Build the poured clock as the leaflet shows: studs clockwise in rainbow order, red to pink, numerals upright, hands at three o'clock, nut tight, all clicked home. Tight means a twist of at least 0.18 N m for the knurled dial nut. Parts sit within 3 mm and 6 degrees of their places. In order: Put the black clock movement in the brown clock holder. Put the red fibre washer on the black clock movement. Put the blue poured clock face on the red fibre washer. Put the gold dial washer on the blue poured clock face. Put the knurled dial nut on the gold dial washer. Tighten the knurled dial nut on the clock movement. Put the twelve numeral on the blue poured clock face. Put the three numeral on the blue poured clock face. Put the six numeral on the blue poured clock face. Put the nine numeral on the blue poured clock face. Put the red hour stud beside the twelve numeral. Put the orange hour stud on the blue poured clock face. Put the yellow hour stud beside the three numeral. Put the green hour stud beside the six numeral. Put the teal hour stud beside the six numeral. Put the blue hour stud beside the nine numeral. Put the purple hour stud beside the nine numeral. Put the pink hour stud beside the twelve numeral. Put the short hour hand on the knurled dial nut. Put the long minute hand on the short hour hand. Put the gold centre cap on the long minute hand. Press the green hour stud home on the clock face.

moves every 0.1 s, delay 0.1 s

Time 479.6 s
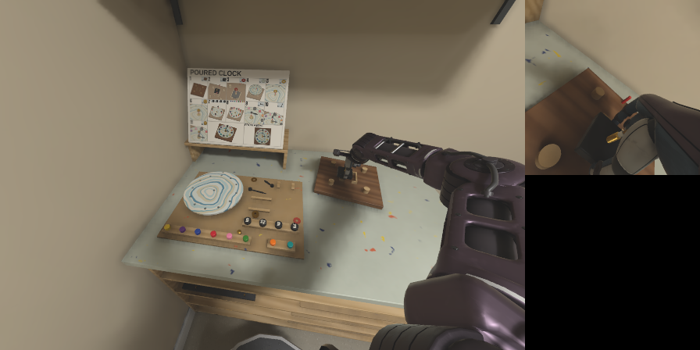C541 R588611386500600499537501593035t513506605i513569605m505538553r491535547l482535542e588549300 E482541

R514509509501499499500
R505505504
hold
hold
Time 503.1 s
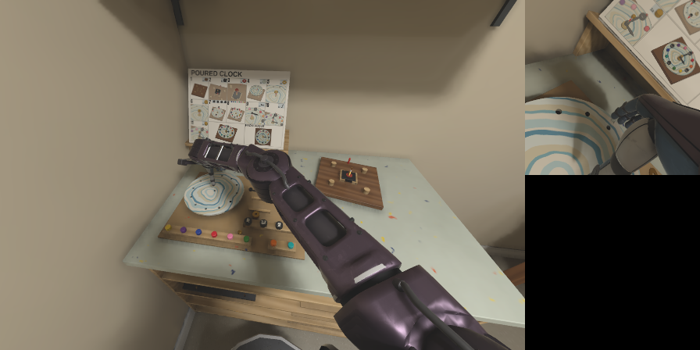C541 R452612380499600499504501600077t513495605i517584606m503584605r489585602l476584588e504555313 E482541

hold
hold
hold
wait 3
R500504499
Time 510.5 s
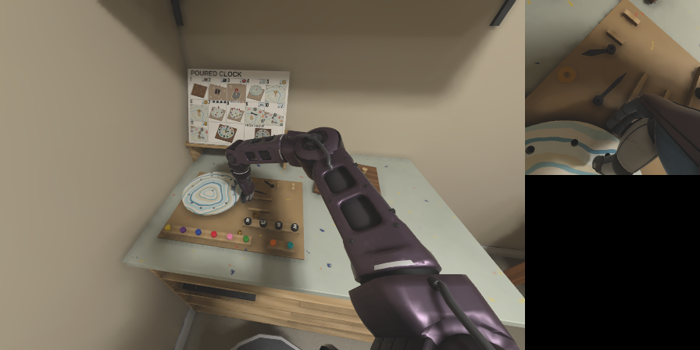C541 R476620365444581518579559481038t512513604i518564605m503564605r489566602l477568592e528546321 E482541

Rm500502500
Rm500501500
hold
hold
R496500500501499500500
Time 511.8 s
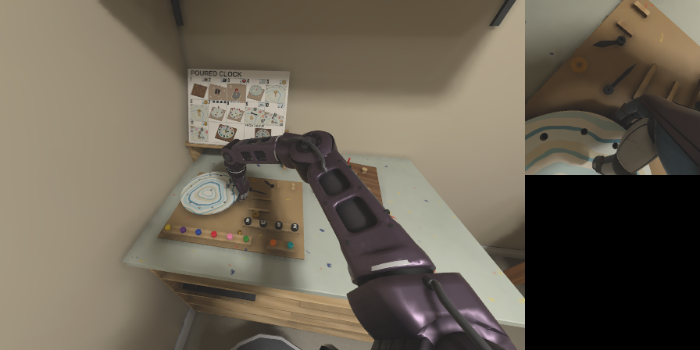C541 R470619367436575519573566484041t512513604i517567606m503566606r489566602l477568592e528548320 E482541

R496494500504499517500
R497493499504500517500i501499500
R498493499504500515500
R500496498503500509500i500498499
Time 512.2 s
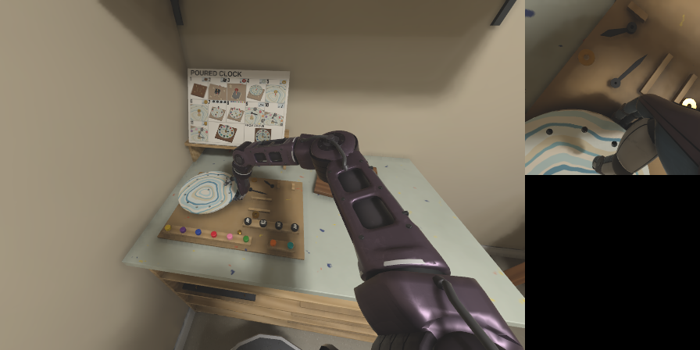C541 R469616367421558523557582488041t512513604i518567606m503566605r489566602l477568592e539548321 E482541

R500498499m500499500
hold
Rt500505500i500495500m500495500r500495500l500496500
Rm500495500
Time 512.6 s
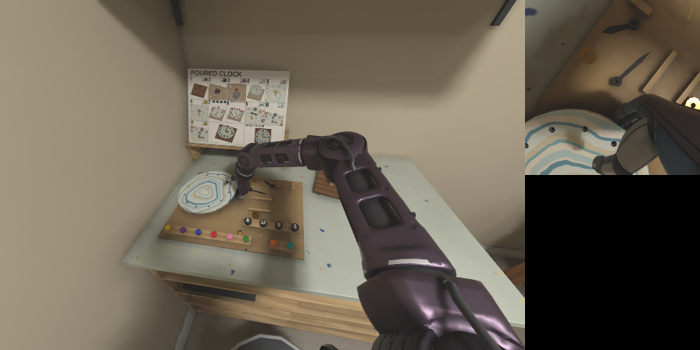C541 R469616367420555523554583490039t512514604i518565605m503565605r489565602l477568592e540549320 E482541

Rt500505500m500495500r500495500l500496500
Rt500504500i500495500m500494500r500495500l500496500
Rt500504500i500495500m500495500r500495500l500496500
Rt500504500i500495500m500494500r500495500l500496500
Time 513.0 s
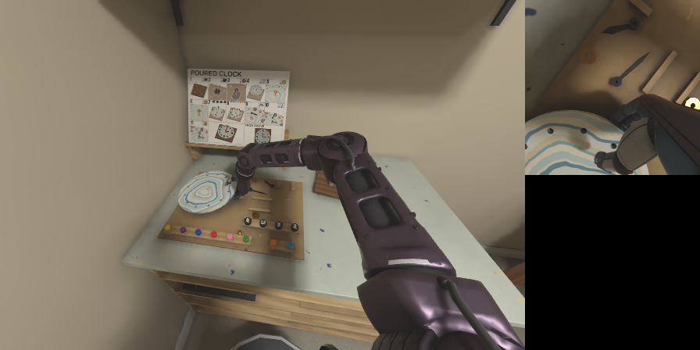C541 R469616367420555523554583490026t513519605i518558605m503558606r489559602l477562592e540549320 E482541

Rt500504500i500495500m500494500r500494500l500496500
Rt500504500i500495500m500494500r500494500l500495500
Rt500504500i500495500m500494500r500494500l500495500
Rt500504500i500495500m500494500r500494500l500495500
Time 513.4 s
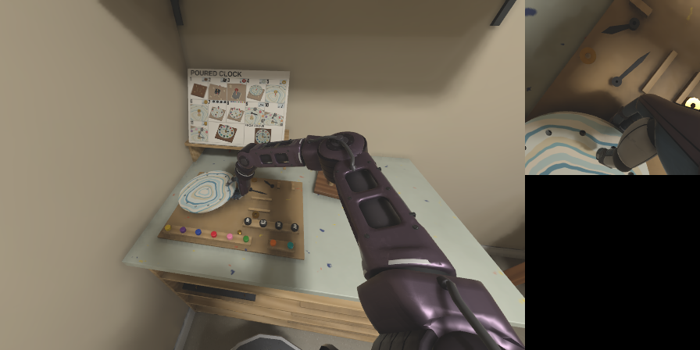C541 R469616367420555523554583490016t513524605i518553605m503552606r489552603l477557592e540549320 E482541

Rt500505500i500495500m500494500r500494500l500495500
Rt500505500i500494500m500494499r500494500l500494500
Rt500505500i500494500m500493499r500494499l500494500
R499499499500500501500t500505500i500494500m500499499r500499499l500494500
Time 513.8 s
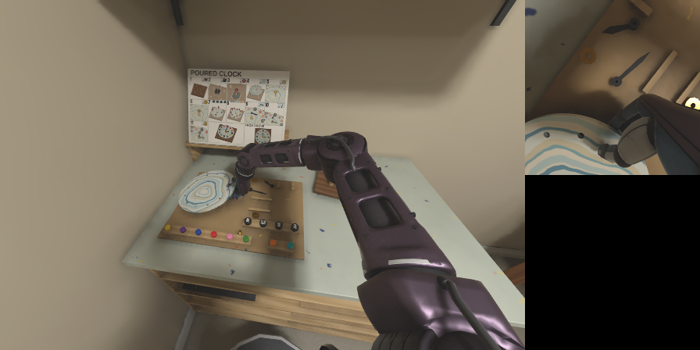C541 R469616367420555523554583490005t513528605i518547606m503546606r489546603l477551592e540549320 E482541

Rt500507498i499496499m500498499r500498499l500491500
Rt502520491i499491495m501496497r501497499l500495500
Rt504532483i498484491m501491495r501496498l501497499
Rt505534480i499484491m501491495r501496498l502496498
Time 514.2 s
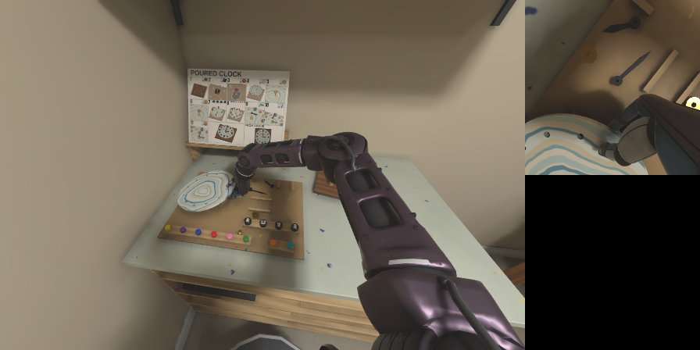C541 R468616367419554523553584490001t513531604i519544605m504544605r490545602l476547593e541549320 E482541

Rt504533482i498483491m500491495l502496498
Rm500490495l502496499
Rt504531483
hold
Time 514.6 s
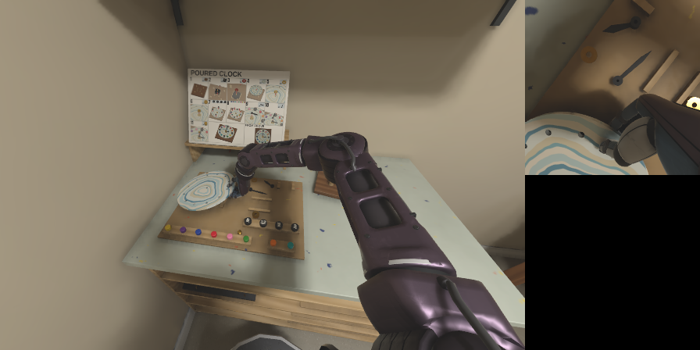C541 R469616367419554523553584490001t513531604i518545605m504544605r490545602l476546592e541549321 E482541

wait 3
R500500498
hold
hold
R500500499l503496498
hold
hold
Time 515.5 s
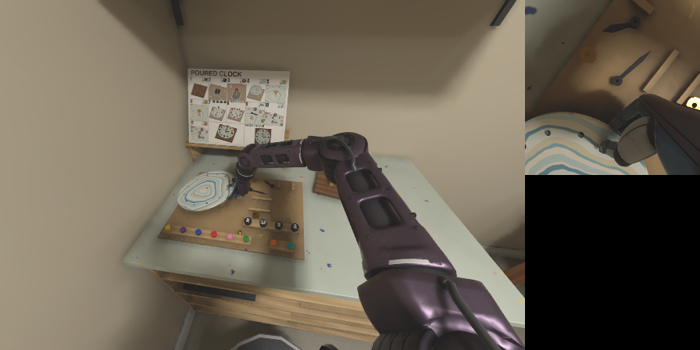C541 R469616367419554523553584490001t514531604i518545605m505544605r490545602l477546592e541549321 E482541

R500500498499500507500t503531483i498483492l502497499
R501500498499499514500
R502499499501499519500e526514497
R501496499504500519500
